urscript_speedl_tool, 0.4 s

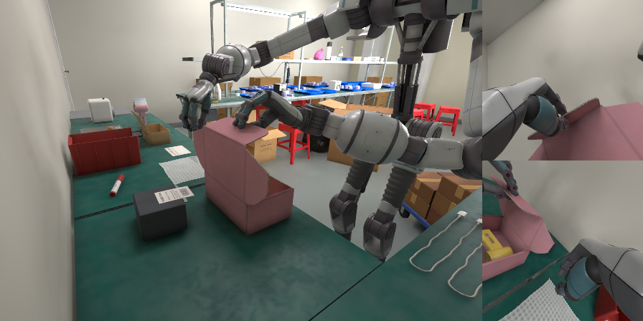R -156 216 843, -8 99 -12, -52 -15 -84, 13, tips 22 41 153, 30 75 155, 6 75 154. L 5 152 616, -75 43 -50, 35 90 24, 0, tips 22 -50 153, 30 -67 154, 5 -68 155. Camera 402, 0 38 93, 100 -1 0

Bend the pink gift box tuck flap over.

speedl(in_tool([0.000, 0.000, 0.000, 0.00, 0.00, 0.00]), a=5) # right
rq_move(227) # right
set_thumb([0.000, 0.000, 0.000]) # right
set_index([0.000, 0.000, 0.000]) # right
set_middle([0.000, 0.000, 0.000]) # right
speedl(in_tool([0.001, 0.040, 0.039, 0.30, 0.00, 0.00]), a=5) # left
rq_move(255) # left
set_thumb([0.000, 0.000, 0.000]) # left
set_index([0.000, 0.000, 0.000]) # left
set_middle([0.000, 0.000, 0.000]) # left
